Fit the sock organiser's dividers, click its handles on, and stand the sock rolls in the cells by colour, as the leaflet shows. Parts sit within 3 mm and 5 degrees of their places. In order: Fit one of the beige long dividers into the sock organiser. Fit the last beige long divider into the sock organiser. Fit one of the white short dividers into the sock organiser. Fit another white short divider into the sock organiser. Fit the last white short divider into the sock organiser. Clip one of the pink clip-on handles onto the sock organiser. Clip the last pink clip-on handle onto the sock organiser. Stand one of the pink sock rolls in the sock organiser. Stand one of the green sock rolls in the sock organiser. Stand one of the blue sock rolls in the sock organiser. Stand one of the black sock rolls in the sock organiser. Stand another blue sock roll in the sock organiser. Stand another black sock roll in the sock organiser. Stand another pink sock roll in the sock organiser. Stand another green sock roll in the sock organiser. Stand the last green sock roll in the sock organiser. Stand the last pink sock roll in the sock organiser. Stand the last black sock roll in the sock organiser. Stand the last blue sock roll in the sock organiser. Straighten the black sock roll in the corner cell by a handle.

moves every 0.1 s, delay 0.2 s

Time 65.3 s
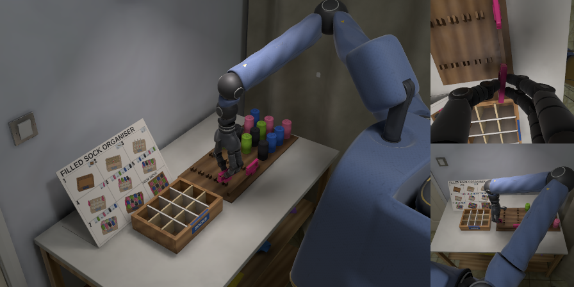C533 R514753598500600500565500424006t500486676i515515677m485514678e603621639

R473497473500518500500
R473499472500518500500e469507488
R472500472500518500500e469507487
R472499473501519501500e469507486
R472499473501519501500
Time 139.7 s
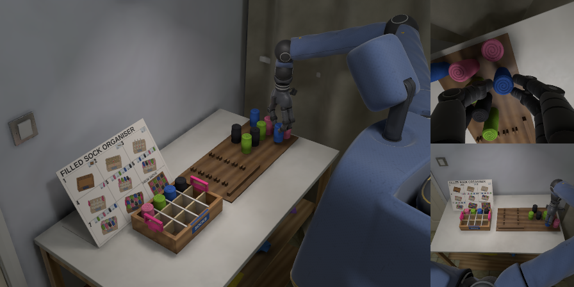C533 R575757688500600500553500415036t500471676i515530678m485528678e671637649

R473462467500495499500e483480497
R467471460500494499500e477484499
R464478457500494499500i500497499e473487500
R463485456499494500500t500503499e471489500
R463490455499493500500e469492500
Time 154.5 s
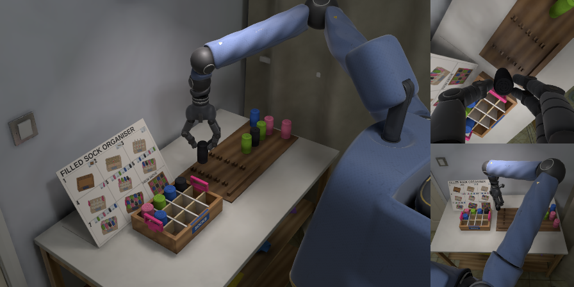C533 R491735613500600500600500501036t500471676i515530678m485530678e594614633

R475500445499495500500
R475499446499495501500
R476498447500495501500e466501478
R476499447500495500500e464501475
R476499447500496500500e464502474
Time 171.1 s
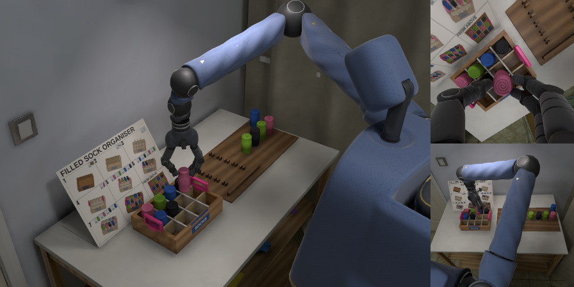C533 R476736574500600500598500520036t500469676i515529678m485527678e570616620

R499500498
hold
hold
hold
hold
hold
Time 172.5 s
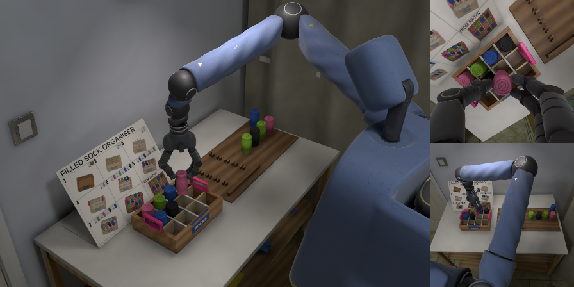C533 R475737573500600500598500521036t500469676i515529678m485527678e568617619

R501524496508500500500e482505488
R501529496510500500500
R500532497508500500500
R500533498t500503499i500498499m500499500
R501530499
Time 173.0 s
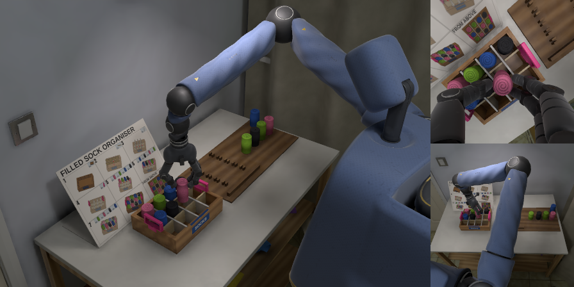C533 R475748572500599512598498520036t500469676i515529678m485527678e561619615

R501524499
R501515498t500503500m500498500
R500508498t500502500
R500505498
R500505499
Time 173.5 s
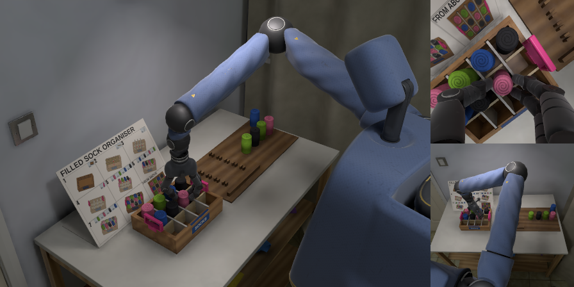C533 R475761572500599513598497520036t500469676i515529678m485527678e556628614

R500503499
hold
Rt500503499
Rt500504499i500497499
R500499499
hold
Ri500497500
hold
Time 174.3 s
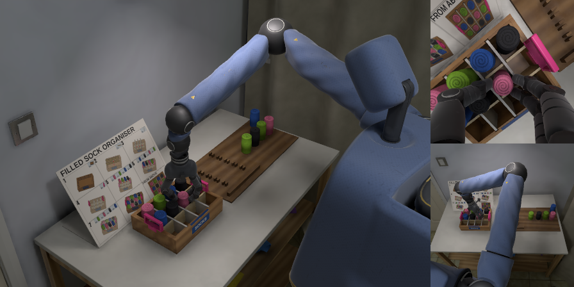C533 R475762572500599513598497520036t500470676i515529677m485527678e556629614

hold
R500499499
hold
Rm500497499
hold
Rt500502500
R500501498t500501500i500499500m500499500
R500502498t500499500i500501500m500501500
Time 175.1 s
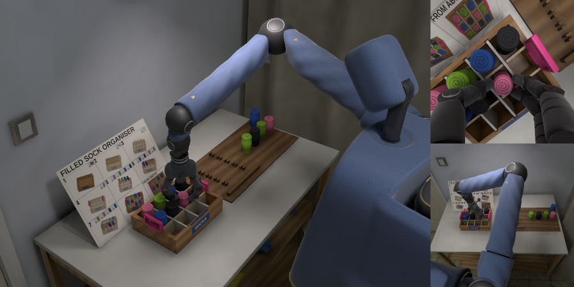C533 R475762572500599513598497520035t500470676i515528678m485527678e556629615

R501502498t500498500i500503500m500503500
Rt500497500i500504500m500504500
Rt500496500i500504500m500505500
Rt500493500i500507500m500509500
hold
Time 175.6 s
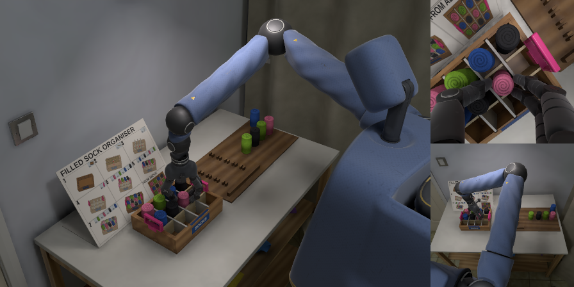C533 R475763572500599513598497520041t500467676i515532678m485530678e556629615

hold
hold
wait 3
R500496499
R499492499
R499485498
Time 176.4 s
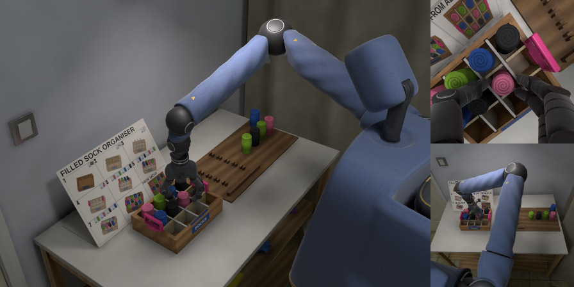C533 R475763572500599513598497520055t500461676i515538678m485538678e556629615

R501480500
R507475509500501500500
R513475520500503500500
R521482533499508500500
R527491541498513501500e537499527
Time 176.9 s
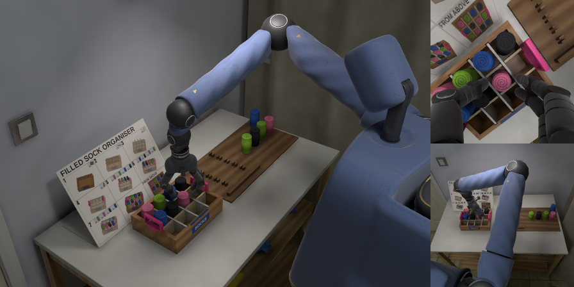C533 R476755574500599513598498520055t500461676i515538678m485538678e559625616

R530497546498516501500
R530498546499517501500
R530499545499518500500
R529498546499518500500
R530499546498518501500e542506522
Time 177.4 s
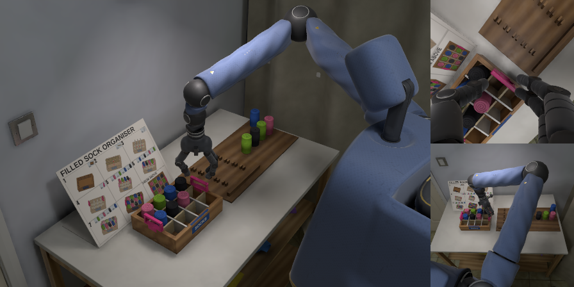C533 R490751595500599510600500497055t500461676i515538678m485538678e579623629

R530499546498517501500
R530498546499517501500
R529498546499517501500
R530499546499518500500
R530499546499518500500e539507513
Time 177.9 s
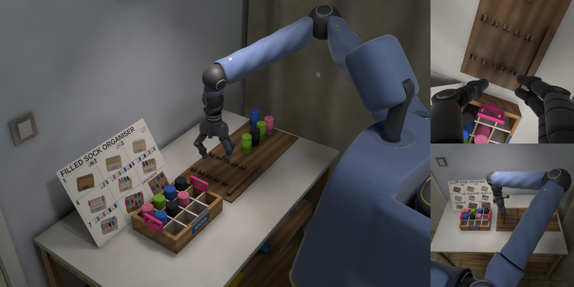C533 R505751620501600506594501466055t500461676i515538678m485538678e602626641

R529498545499517501500e537507511
R529498545499517501500e537508510
R529498545499518501500e534508508
R529499545499517501500
R529500545499516501500
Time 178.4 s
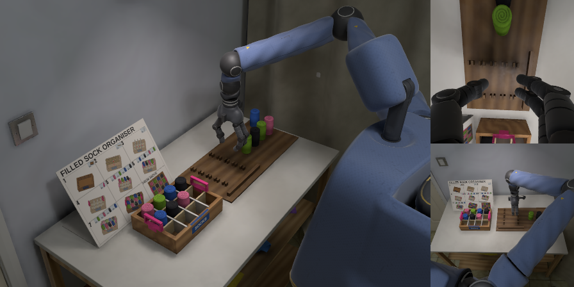C533 R521751645501600503578501438055t500461676i515538678m485538678e623630648

R528503543499514500500
R524506536500510500500
R518509527500506500500e512508503
R511509515
R505506506
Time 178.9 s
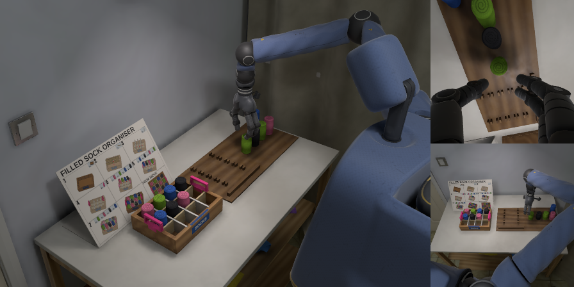C533 R536752668500600500559500420055t500461676i515538678m485538678e638635651

R501503501
R500500499
hold
hold
hold
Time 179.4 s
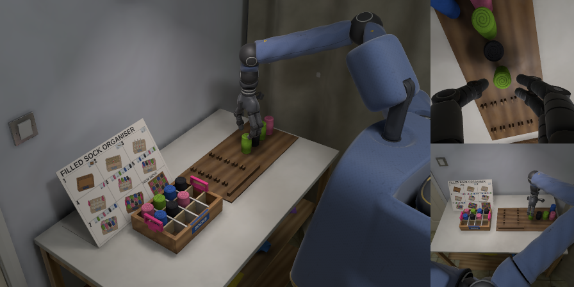C533 R539756673500600500558500418055t500461676i515538678m485538678e640636651

hold
hold
R499498498
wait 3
R499504499
R499509500
R499513500
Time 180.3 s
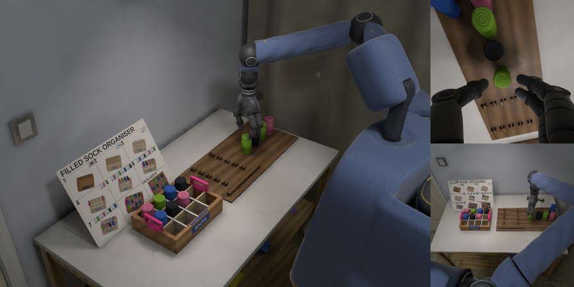C533 R538756672500600500558500418055t500461676i515538678m485538678e639636651

R499513499t500504500i500496500m500496500
R500510498t500505500m500495500
R500505498t500505500i500495500m500495500
R500501499t500505500i500496500m500495500
R500500499t500505500i500496500m500495500
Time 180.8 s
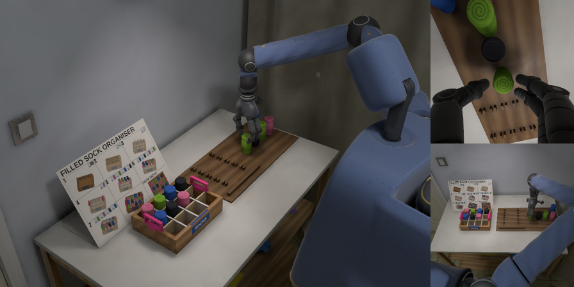C533 R538762673500600500558500418049t500463676i515536678m485535678e638640652

Rt500505500i500496500m500495500
Rt500505500i500501500m500495500
Rt500499500i500501500m500495500
Rt500502499i500498499m500498499
R500497498t500504499i500496500m500498499
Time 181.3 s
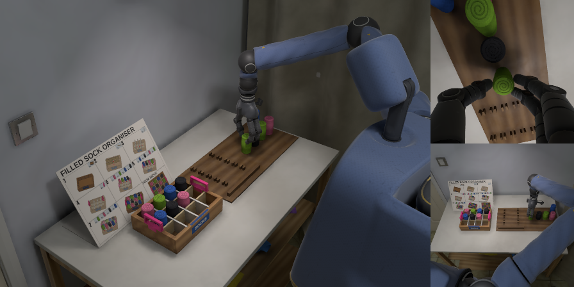C533 R538763673500600500558500418039t500469677i515532678m485529678e638640652

R500489498t500504499i500497500m500499499
R499478497
R496465492
R491457485t500503499i500497499m500497499e496478494
R484456475e489473492
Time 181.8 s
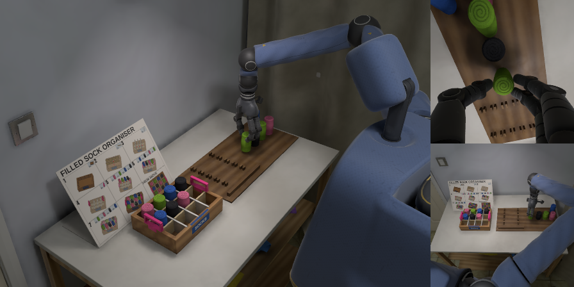C533 R538759673500600500558500418038t500470676i515531678m485529678e639638652

R479461466e481468489
R475470460500501499500t500504500e476471489
R473477456
R472484453t500503499m500498500
R472488453i500498500
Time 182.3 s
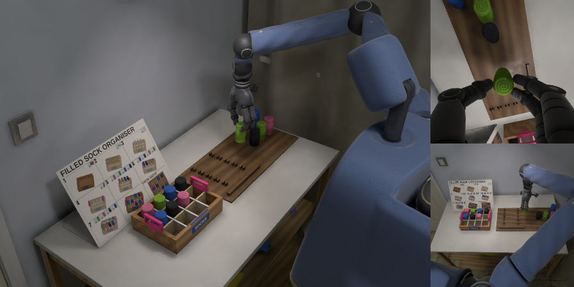C533 R529740659500600501557501418037t500470676i515531678m485528678e633623647

R471492452t500502499e470497494
R470495451e467493491
R470497451e464483485
R471497452e464484484
R471497451t500503499e465493487
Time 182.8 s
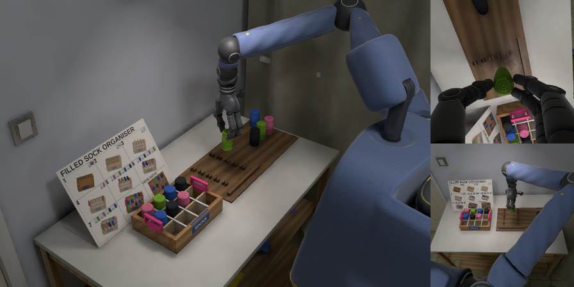C533 R514735635500600500557500418036t500471676i515531678m485528678e618618643

R471499452t500502500e465501489
R471500453500501501500e464503488
R471499452e464503487
R471498451t500503499e463503485
R471499453499500500500e463504484
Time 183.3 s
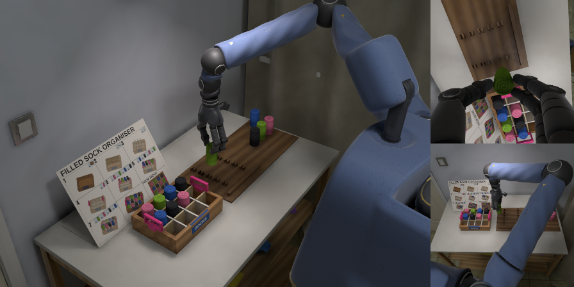C533 R499735610500600501557500417037t500470677i515531678m485528678e599613635

R475501459e467506486
R480502467e473506488
R488503478
R494503488
R498501495
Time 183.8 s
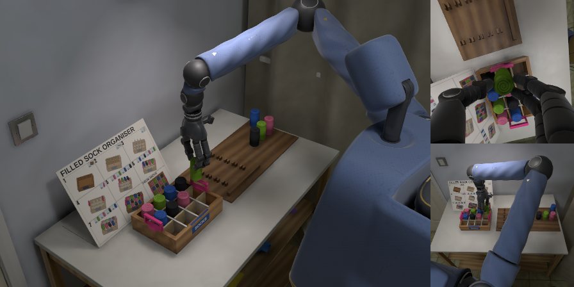C533 R485735588501600500556500417036t500471676i515531678m485528678e581614626

hold
hold
hold
hold
R500499499
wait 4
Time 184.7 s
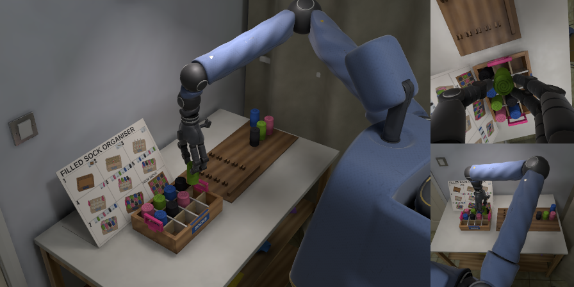C533 R484737586500600500556500417036t500471676i515531678m485528678e579615625

R500506497501500500500
R500515496502500499500
R499524496503500499500
R499529496504500499500
R500533497
R500533498e489519501
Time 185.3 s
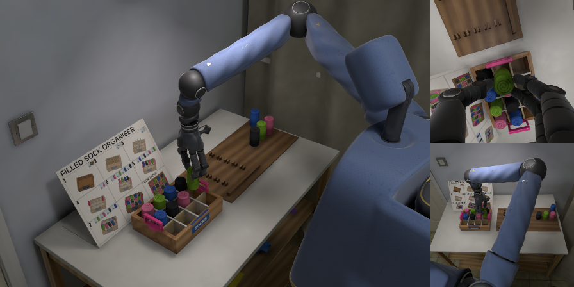C533 R483744585501600503556502417036t500471676i515531678m485528678e576618625

R501530499
R500524498
R501517499
R500509499
R500505499
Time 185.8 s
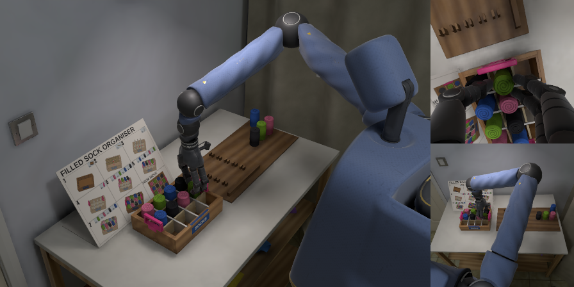C533 R483760585502600504556502417036t500471676i515531678m485528678e570627625

R500504498
R500503498
hold
Ri500497499m500497500
Rt500503500
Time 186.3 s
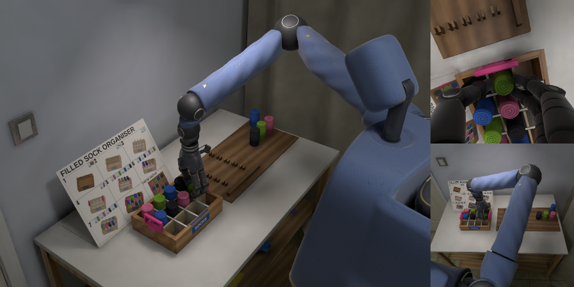C533 R484762585501600504556503417036t500471676i515530678m485528678e569630626

R500499499
hold
Rt500504499
hold
R500499499
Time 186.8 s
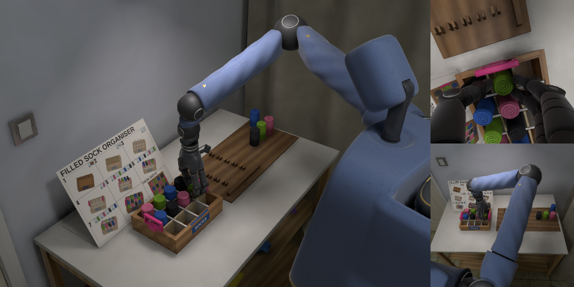C533 R483762585501600504556503417035t500470677i515530677m485527678e570630626

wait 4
R500500498t500501500i500499500m500499500
R500501498t500499500i500501500m500501500
Rt500498500i500502500m500502500
Rt500497500i500503500m500503500
Rt500496500i500504500m500504500
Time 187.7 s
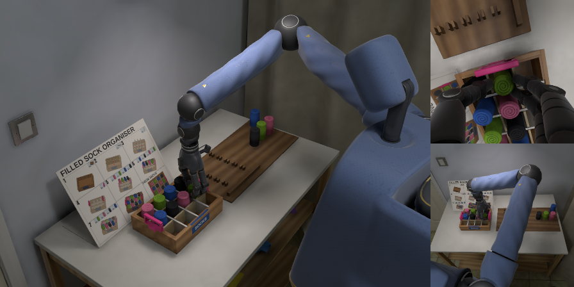C533 R483763585501600504556503417036t500470676i515530677m485527678e570630626

Rm500504500
Rt500497500i500501500
Ri500499500
Rt500498500
hold
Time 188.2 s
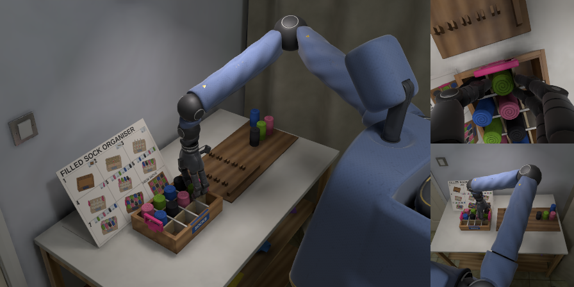C533 R484763585501600504556503417044t500466676i515534678m485532678e569630626

R499497499
R499494498
R500488498
R500482499m500502500
R505477506t500496500i500504500m500505500
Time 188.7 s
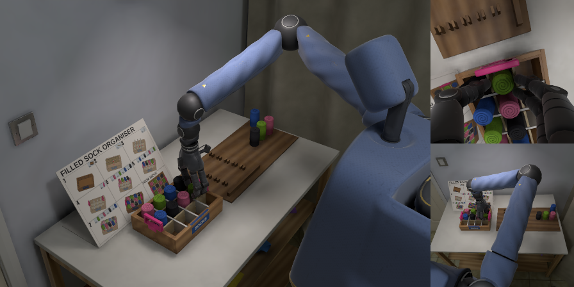C533 R483762585501600504556503417046t500465676i515533678m485533678e570630626

R512475516i500505500
R520479529
R526487540e536492518
R529495546499499500500e540494519
R531498547e540499519
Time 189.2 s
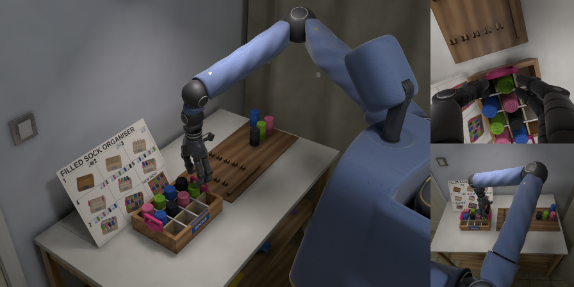C533 R488752591501600504556503417054t500461676i515537678m485537678e578623629

R531499547e541502519
R531498547500499500500e540502517
R531498547e539502515
R531498547500499500500e538503514
R531498547e537503512
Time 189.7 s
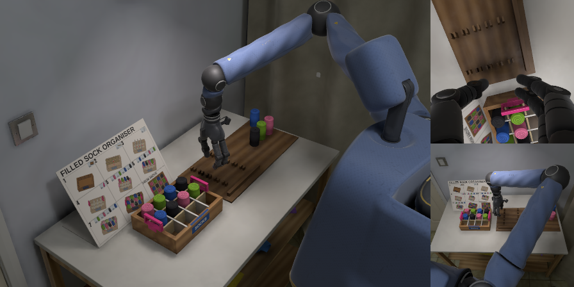C533 R504751617501600503558502418054t500461676i515538678m485538678e600621638

R531499547500499500500e536502510
R530499547
R530498547500499500500
R531498547
R531498547e528503505
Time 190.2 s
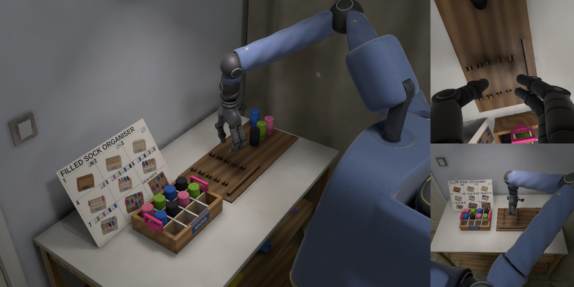C533 R520751642500600502559502419054t500461676i515538678m485538678e620622644

R530498546500500500500e525503504
R530498547500499500500e523505504
R530498548500499500500e525515507
R531498547500499500500e524520508
R532500547
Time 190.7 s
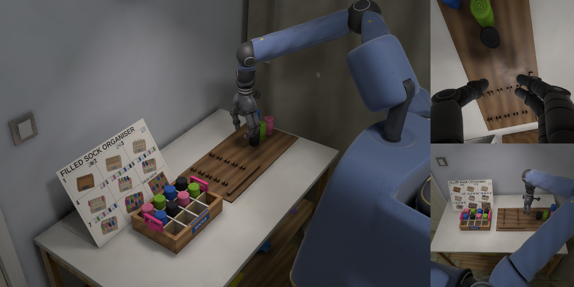C533 R536750667500600501560501420054t500461676i515538678m485538678e636624647

R531501547
R527503542
R523507535501499500500
R515509523
R508508511
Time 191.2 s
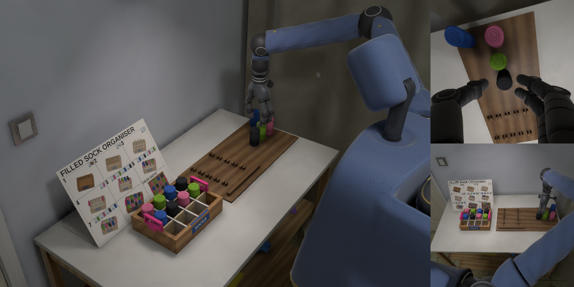C533 R552751692500600500561500421054t500461676i515538678m485538678e647630650

R503505502
hold
R500499499
hold
hold
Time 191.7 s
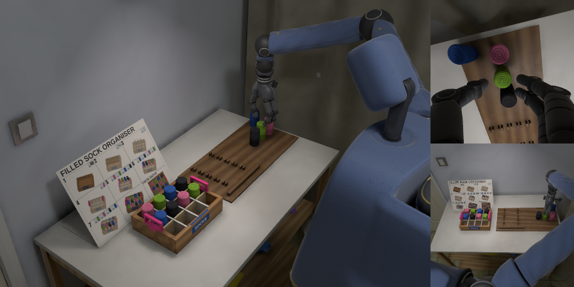C533 R557756699500600500562500421054t500461676i515538678m485538678e649633650

hold
R500503499
R500509499
R500514499
R500514498499501500500t500504500i500497500m500495499e497521505
R500510498i500496500e499519504
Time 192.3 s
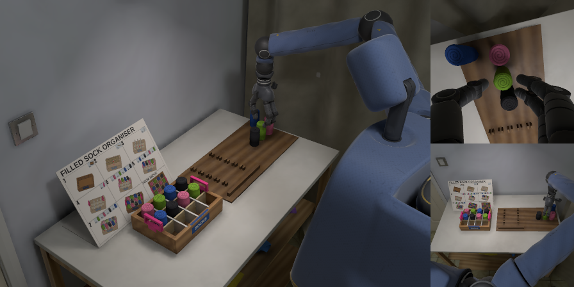C533 R557759700500600500562500421054t500461676i515538678m485538678e648635651

R500505499500500500500t500504500m500495500e497513503
R500501498t500504500i500496500m500496500e497505501
R500500498t500504500i500496500m500496500
Rt500504500i500496500m500495500
Rt500504500i500496500
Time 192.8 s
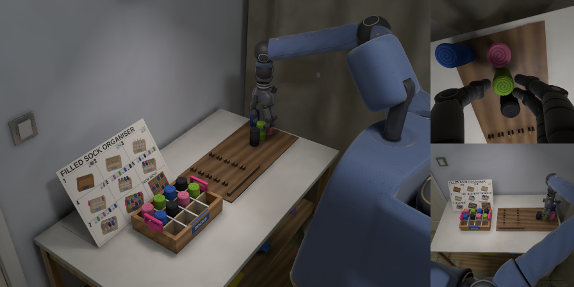C533 R557763699500600500561500421044t500466676i515533678m485532678e648639652

Rt500499500i500496500m500501500
Rt500501500i500501500m500499500
R500497498t500504499i500499500m500497499
R500488498t500507498i500497499m500495499
R500476499
R500461499t500504499
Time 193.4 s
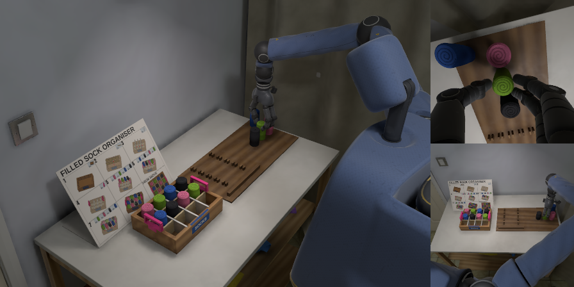C533 R557763699500600500561500421039t500468677i515531678m485530678e648639652

R499450498
R497444494
R494448488e496475493
R485465473500501499500i500498500
R476483457500502499500t500503500
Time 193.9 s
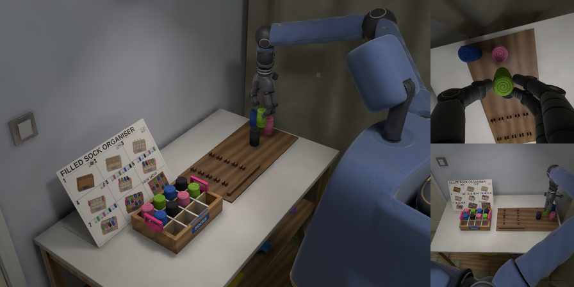C533 R556741698499600500561500421037t500470676i515530677m485529678e651628649

R472495448500503499500
R472498448499504500500e484496499
R472499448499504500500e479486495
R473498447499504500500t500504499i500497500e477486495
R473498447500504500500e478493497
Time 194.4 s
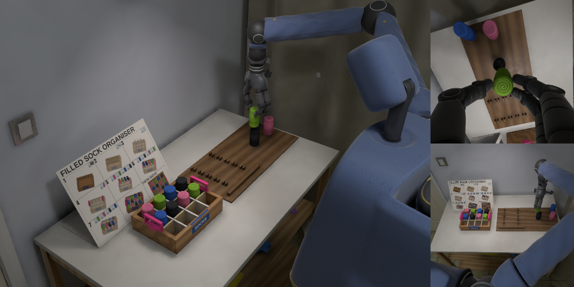C533 R544734676500600500557500418036t500470677i515529678m485528678e645622647

R472498447499505500500e477500499
R472499448499505500500e475500498
R472499448499505500500
R472498448500504500500
R472498448500504500500
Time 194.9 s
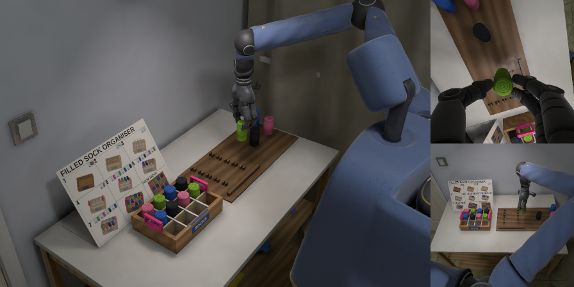C533 R530734652500600500551500414036t500470676i515529678m485528678e635619645

R472499448499505500500e469500495
R472499447499505501500e467497492
R472498448499505501500e464484485
R472498448499504500500e462485484
R472498448500504500500e461494486
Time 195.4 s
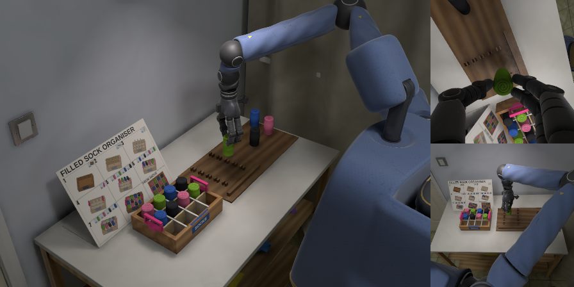C533 R516734625500600501543500410036t500470676i515529678m485528678e618617642

R473500448500505500500e462502488
R473499448499505500500e462503487
R472498448499505500500e461503485
R472498448500504501500e461504484
R472499448500504501500e460504482
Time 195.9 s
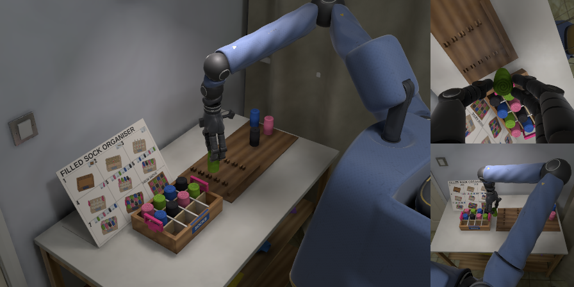C533 R501734598501600500535500406035t500470676i515529678m485528678e597612633

R472499448500504500500e460504480
R472499448500505500500e459506478
R472499447500505500500e460506476
R472499448499505500500e461505475
R472499448499504501500e462505473
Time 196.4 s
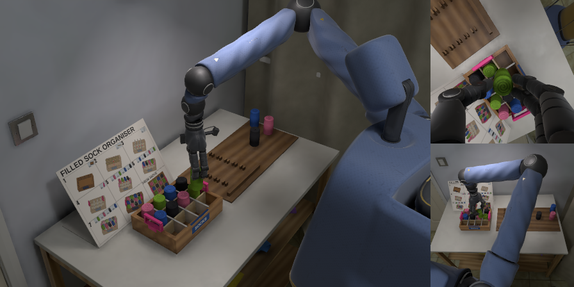C533 R485734569501600501526500404035t500471676i515529678m485528678e571614619

R473499450500503501500
R476501455
R480502462500501500500
R487503475
R494504487
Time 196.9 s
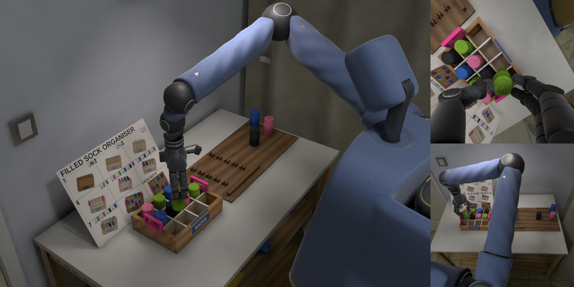C533 R472735546501600500521500402035t500471676i515529678m485528678e555615607

R498502496
R500500498
hold
hold
hold
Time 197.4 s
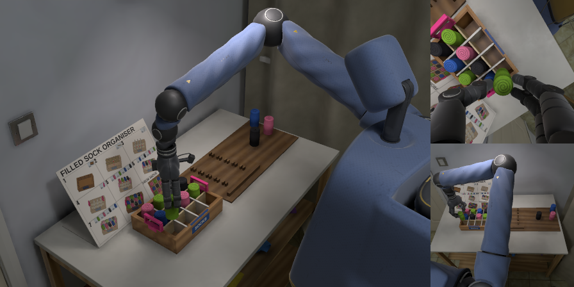C533 R468736539501600500520500402035t500471676i515529678m485528678e550617603

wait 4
R501499499
hold
hold
hold
R500507498
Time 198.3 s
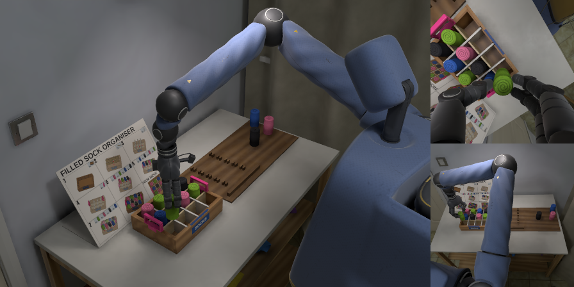C533 R469736539500600500520500402035t500471676i515529678m485528678e550617603

R500515497500500499500
R500524497500500498500e491516499
R500530497500500498500e489519498
R501534498e490522500
R500533499e492523502
